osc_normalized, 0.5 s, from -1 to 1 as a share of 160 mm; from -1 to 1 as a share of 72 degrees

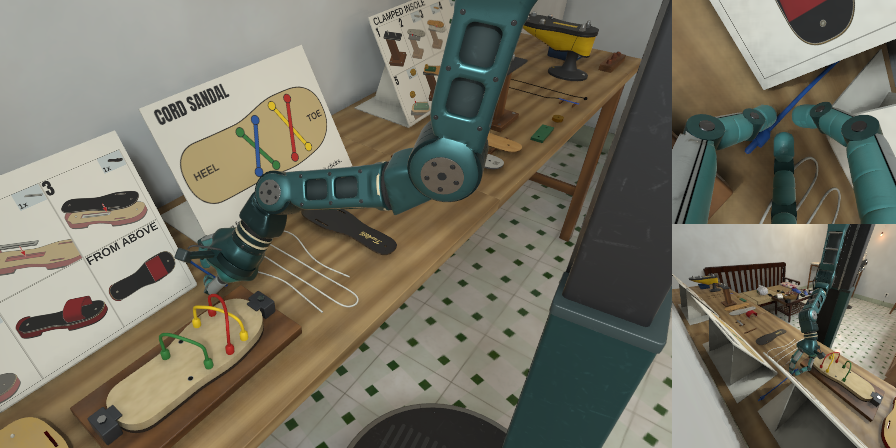R 482 101 26, 68 -8 -73, 26 -90 34, 17, tips 0 -17 153, 15 8 152, -15 9 152. Base. Camera -73 564 669, 42 -67 -62, -85 -52 -1

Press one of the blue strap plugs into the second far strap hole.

[0.008, -0.003, -0.052, 0.000, 0.000, 0.000, 1.00, 0.000, 0.057, 0.000, -0.029, -0.016, 0.001, 0.044, -0.027, 0.001, 0.000, 0.000, 0.000]
